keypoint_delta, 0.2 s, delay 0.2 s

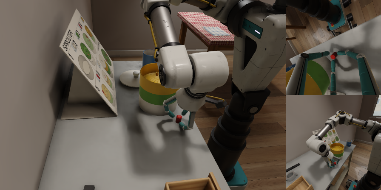R 155 464 525, 1 89 46, -72 32 -61, 31, tips 0 -22 200, 20 11 199, -19 11 199. Camera 1336, 4 58 81, 100 -6 0

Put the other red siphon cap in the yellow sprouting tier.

R500501500488505489513494511t500511500i491495500m509495500
